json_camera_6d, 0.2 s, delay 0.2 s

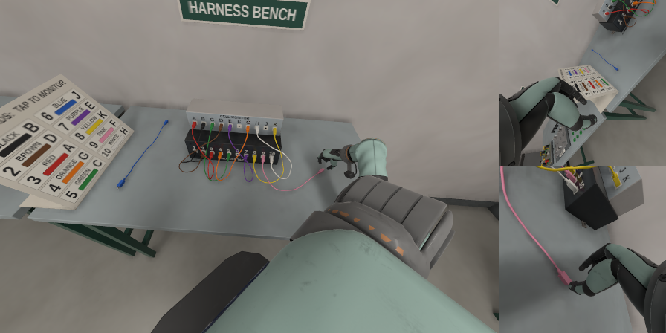R 313 -6 697, 10 52 85, -66 -60 45, 15, tips 13 20 105, 12 59 105, 5 37 62. L -568 78 183, -30 58 75, -5 78 -62, 15, tips 13 -20 104, 13 -59 105, 5 -36 62. Base. Head -41 48. Camera 569, 5 -63 -78
{"right": {"position": [0.313, -0.006, 0.697], "rotation": [-0.741, 0.608, -0.284, -0.664, -0.601, 0.445], "gripper": 0.015, "thumb": [0.013, 0.020, 0.105], "index": [0.012, 0.059, 0.105], "middle": [0.005, 0.037, 0.062]}, "left": {"position": [-0.568, 0.078, 0.183], "rotation": [0.953, 0.224, 0.203, -0.050, 0.780, -0.624], "gripper": 0.015, "thumb": [0.013, -0.020, 0.104], "index": [0.013, -0.059, 0.105], "middle": [0.005, -0.036, 0.062]}, "base": [0.000, 0.000, 0.000], "head": [-0.722, 0.836]}

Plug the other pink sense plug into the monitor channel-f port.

{"right": {"position": [0.310, 0.014, 0.720], "rotation": [-0.777, 0.574, -0.259, -0.620, -0.627, 0.471], "gripper": 0.015, "thumb": [0.012, 0.020, 0.105], "index": [0.012, 0.059, 0.105], "middle": [0.005, 0.037, 0.062]}, "left": {"position": [-0.568, 0.078, 0.183], "rotation": [0.953, 0.224, 0.203, -0.050, 0.780, -0.624], "gripper": 0.015, "thumb": [0.013, -0.019, 0.105], "index": [0.013, -0.058, 0.105], "middle": [0.005, -0.037, 0.062]}, "base": [0.000, 0.000, 0.000], "head": [-0.722, 0.836]}
